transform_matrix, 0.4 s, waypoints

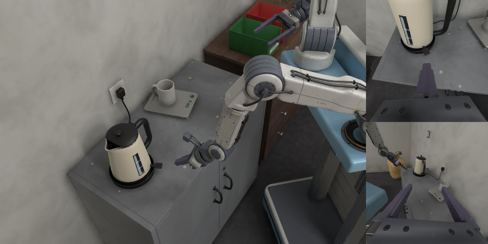R 404 -359 352, 91 27 -32, 31 -94 11, 80. L 815 -11 114, 55 -44 -71, -57 -82 6, 0. Camera 843 764 1128, -5 -69 -72, -98 16 -8
right matrix: 0.272 0.313 0.910 0.404 0.196 -0.944 0.266 -0.359 0.942 0.106 -0.318 0.352; gripper: 0.080
left matrix: 0.607 -0.570 0.553 0.815 -0.371 -0.819 -0.437 -0.011 0.703 0.061 -0.709 0.114; gripper: 0.000

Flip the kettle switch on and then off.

left matrix: 0.527 -0.574 0.626 0.839 -0.368 -0.819 -0.441 -0.030 0.766 0.003 -0.643 0.078
